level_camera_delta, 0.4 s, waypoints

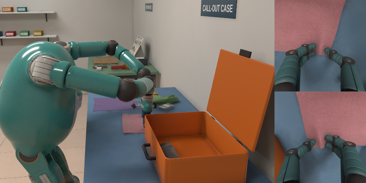R 49 601 1461, 0 100 0, -10 0 100, 25, tips 0 -21 145, 12 20 146, -12 21 146. L 38 601 1656, 0 100 -1, -9 1 100, 22, tips 0 20 145, 12 -19 146, -12 -19 147. Base. Camera 1419, 0 27 96, 100 1 0

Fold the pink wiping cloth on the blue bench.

R499503505499500500487t500508500i500495501m500493500 L501503495501500500486t500492500i500506501m500508500 B500500500
